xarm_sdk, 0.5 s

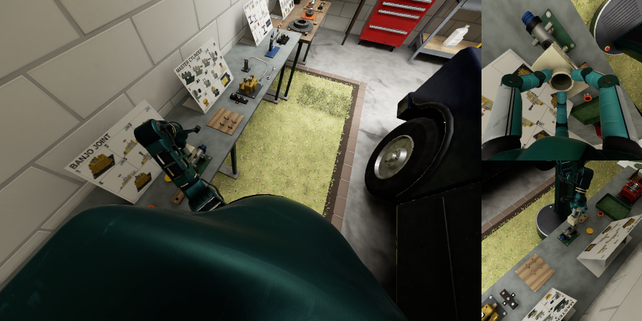R 312 413 218, 3 7 -100, -95 -30 -5, 36, tips 0 -27 152, 22 13 151, -23 13 152. Base. Camera 90 29 801, 44 21 -87, 43 -90 0
arm.set_servo_cartesian([311.7, 413.4, 217.8, -177.3, 3.2, -72.4])
arm.set_gripper_position(206)
arm.move_thumb(0.0, -26.8, 151.6)
arm.move_index(22.3, 12.9, 151.4)
arm.move_middle(-22.5, 13.0, 151.7)
base.move(0.0, 0.0, 0.0)

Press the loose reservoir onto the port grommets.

arm.set_servo_cartesian([341.5, 423.8, 199.8, -179.9, -0.1, -72.6])
arm.set_gripper_position(122)
arm.move_thumb(0.0, -12.5, 146.1)
arm.move_index(5.1, 2.4, 143.1)
arm.move_middle(-4.3, 2.4, 142.4)
